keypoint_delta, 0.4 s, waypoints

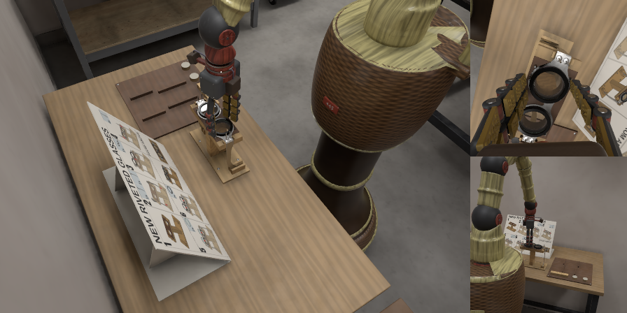R -30 692 629, 0 100 0, -59 0 -81, 64. Base. Camera 858, 1 80 60, 100 -1 0

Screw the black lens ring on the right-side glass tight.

R501501500471499499526499502 B500500500
